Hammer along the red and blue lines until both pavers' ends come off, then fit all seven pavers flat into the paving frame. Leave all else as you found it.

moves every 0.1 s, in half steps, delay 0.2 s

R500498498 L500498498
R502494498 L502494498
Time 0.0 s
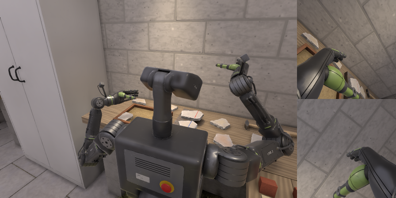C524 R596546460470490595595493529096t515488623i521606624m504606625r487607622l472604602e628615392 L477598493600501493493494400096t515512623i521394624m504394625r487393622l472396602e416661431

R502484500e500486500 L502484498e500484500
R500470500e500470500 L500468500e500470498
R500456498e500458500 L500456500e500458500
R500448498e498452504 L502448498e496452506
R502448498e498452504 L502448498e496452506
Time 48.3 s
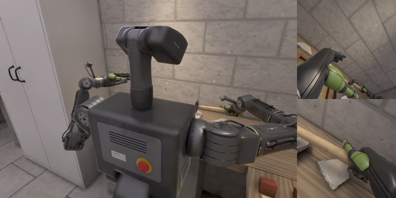C524 R611627478475594523538488592000t564597577i522534565m506535557r489533552l472542569e618584367 L467569487599501488488493401096t515512623i521394624m504394625r487393622l472396602e403632428

R532614497479496463500
R557742482455492428500e479546541
R561752478453492424500e470552555
R512548492491498484500e496506506
R464352497524504543500e521464465
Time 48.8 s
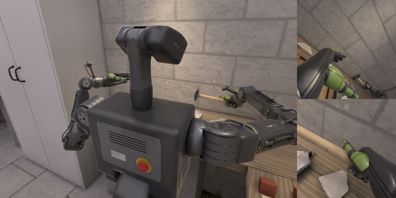C524 R614629482482596519537489592000t564597577i522534565m506535557r489533552l472542569e616584374 L467569487599501488488493401096t515512623i521394624m504394625r487393622l472396602e403632428

R455272528536508563500
R466292543534506555500
R501454522506500510500
R534612499479496463500e489514522
R557742482455492428500e477540537
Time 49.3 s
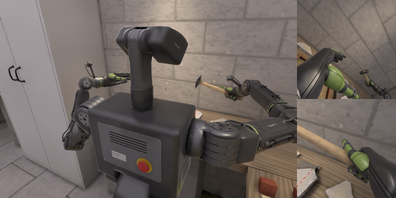C524 R608603488457583535543485589000t565597577i522534565m506535557r489533552l472542569e617580373 L467569487599501488488494401096t515512623i521394624m504394625r487393622l472396602e403632428

R561750478455492424500e466554551
R512550492491498484500e494512508
R464364493521502539500e525466465
R464350505521506537500e519460473
R480416503511502516500e506482494
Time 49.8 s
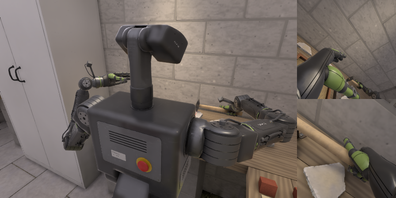C524 R618637486486598517535489593000t565599575i522534564m506535557r489533554l472542571e613587379 L467569487599501488488494401096t515512623i521394624m504394625r487393622l472396602e403632428

R496486496e500498500
hold
hold
R496482496504500506500
R492466498508500512500
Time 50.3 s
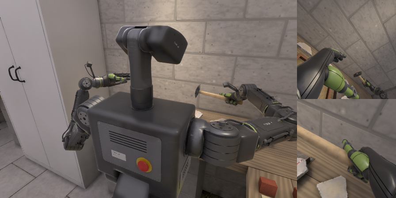C524 R613618487471592526539487591000t565597577i522534565m506535557r489533552l472542569e615582376 L467569487599501488488493401096t515512623i521394624m504394625r487393622l472396602e403632428

R488446498511502518500
R484434499513502524500
R484428501515502525500
R484434501513502524500
R486448499511502520500
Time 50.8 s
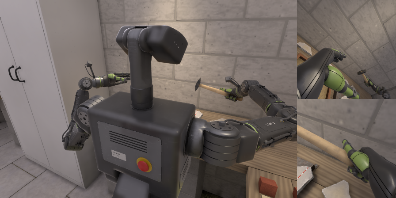C524 R610608488462587531541485590000t565597577i522534565m506535557r489533552l472542569e616581374 L467569487599501488488494401096t515512623i521394624m504394625r487393622l472396602e403632428

R494476498
R514560492489498482500
R536654487472496453500e493518516
R555746480455492428500e479538537
R559748480455492424500e468548553
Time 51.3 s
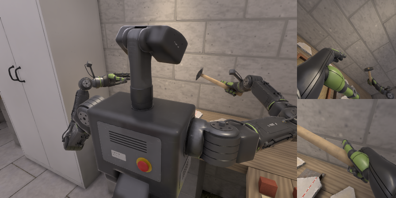C524 R609603488457584535543485589000t565597577i522534565m506535557r489533552l472542569e616581373 L467569487599501488488494401096t515512623i521394624m504394625r487393622l472396602e403632428

R512548492491498484500
R460350493522502545500
R436268492536508563500
R431288480536506555500e526454445
R473452469506500510500e513482470
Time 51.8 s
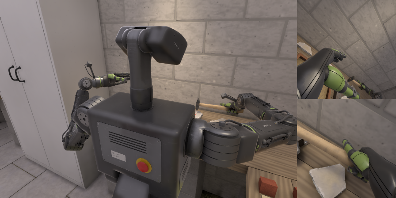C524 R615627485474594522538489592000t564597578i522534565m506535557r489533552l472542569e615585375 L467569487599501488488493401096t515512623i521394624m504394625r487393622l472396602e403632428

R521610475479496463500e498514502
R555740480453494430500e481544539
R559750482453492424500e472550557
R510550494491498484500
R460350493524502545500
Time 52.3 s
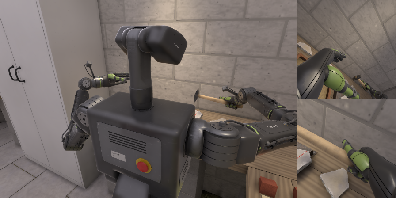C524 R613629480481596519537489592000t565597577i522534565m506535557r489533552l472542569e617584371 L467569487599501488488494401096t515512623i521394624m504394625r487393622l472396602e403632428

R438268500536508563500e522452453
R436286492534504553500
R477450479506500510500
R523608481479496465500
R555740480455494430500e483542541
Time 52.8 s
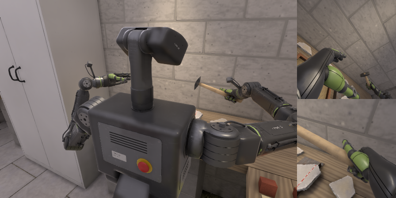C524 R604604480457583535543485589000t564597577i522534565m506535557r489533552l472542569e619580365 L467569487599501488488493401096t515512623i521394624m504394625r487393622l472396602e403632428

R559750480453492424500e474548557
R512548494491498484500e496506508
R464364495520502541500e515470469
R464346505521504537500e513462474
R480414505e504478496
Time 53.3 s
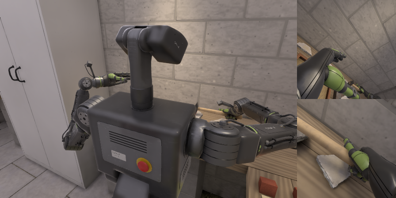C524 R613637476485597517535489593000t565599574i522534564m506535557r489533554l472543571e617586369 L467569487599501488488494401096t515512623i521394624m504394625r487393622l472396602e403632428

R496488496500500502500
R500490500502500500500
hold
hold
R494480496504502506500
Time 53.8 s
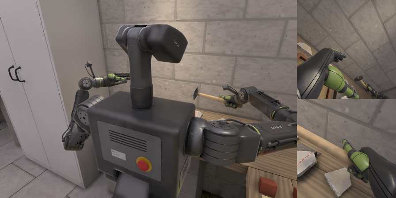C524 R608618478470592526539487591000t565597577i522534565m506535557r489533552l472542569e619582366 L467569487599501488488493401096t515512623i521394624m504394625r487393622l472396602e404631427

R490466496508502512500
R484446497513502518500
R480434497515504523500
R476428497517504525500
R478432497517504521500
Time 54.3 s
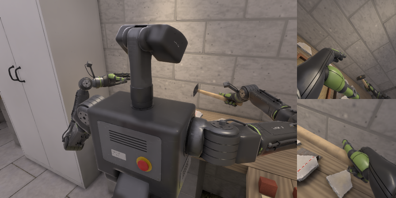C524 R606612477466589530540485590000t565597577i522534565m506535557r489533552l472542569e619581364 L467569487599501488488493401096t515512623i521394624m504394625r487393622l472396602e404631427

R482446497513502518500
R492476496
R514562490489498482500e500506500
R537654483472496453500e496516512
R559742476457494427500e487542532
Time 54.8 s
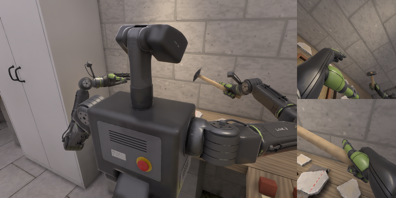C524 R601598477454579540545482587000t565597577i522534565m506535557r489533552l472542569e620580361 L467569487599501488488494401096t515512623i521394624m504394625r487393622l472396602e404631427

R561746474455494424500e478558551
R512550490491498484500e496512508
R458350500524502547500e515464465
R434268504538506563500e517450459
R432290490534504555500
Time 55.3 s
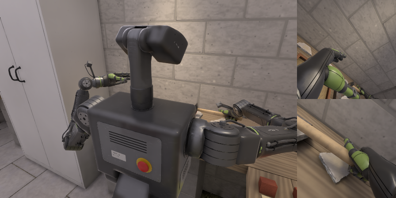C524 R612637473487597520536486592000t564599574i522534564m506535556r489533553l472542571e619586365 L467569487599501488488494401096t515512623i521394624m504394625r487393622l472396602e403632428

R475452475506500512500
R525612477479496465500
R559742478455494428500e487546536
R561752478453494422500e480554553
R512546492491498484500e498506506
